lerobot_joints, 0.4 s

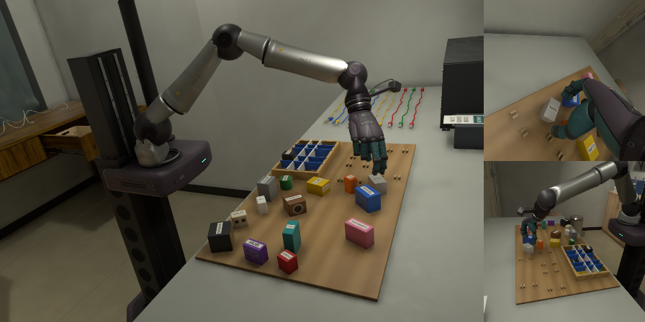R joints -27 53 -18 61 -25 63 90, 694 98 867, -1 0 -100, 47 -88 -1, 64, tips 15 7 125, 23 86 125, 6 86 125, -10 40 66, -21 39 60. Torso joints 576. Base. Camera 861 -785 1300, -49 77 -40, 87 47 -17
{"j1.pos": -27.5, "j2.pos": 52.5, "j3.pos": -17.8, "j4.pos": 61.0, "j5.pos": -24.8, "j6.pos": 62.8, "j7.pos": 89.8, "grip.pos": 66, "thumb_x.pos": 14.5, "thumb_y.pos": 7.2, "thumb_z.pos": 124.6, "index_x.pos": 23.4, "index_y.pos": 85.9, "index_z.pos": 125.5, "middle_x.pos": 6.2, "middle_y.pos": 85.8, "middle_z.pos": 125.4, "ring_x.pos": -9.8, "ring_y.pos": 40.4, "ring_z.pos": 65.7, "little_x.pos": -21.5, "little_y.pos": 38.8, "little_z.pos": 59.7, "t1.pos": 576.3, "forward.pos": 0.0, "left.pos": 0.0, "turn_left.pos": 0.0}

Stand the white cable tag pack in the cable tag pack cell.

{"j1.pos": -26.6, "j2.pos": 54.3, "j3.pos": -17.7, "j4.pos": 59.6, "j5.pos": -24.9, "j6.pos": 61.4, "j7.pos": 89.0, "grip.pos": 66, "thumb_x.pos": 14.6, "thumb_y.pos": 7.2, "thumb_z.pos": 124.6, "index_x.pos": 23.4, "index_y.pos": 85.9, "index_z.pos": 125.0, "middle_x.pos": 5.5, "middle_y.pos": 85.7, "middle_z.pos": 125.4, "ring_x.pos": -10.0, "ring_y.pos": 40.3, "ring_z.pos": 65.7, "little_x.pos": -21.5, "little_y.pos": 38.9, "little_z.pos": 59.6, "t1.pos": 576.3, "forward.pos": 0.0, "left.pos": 0.0, "turn_left.pos": 0.0}
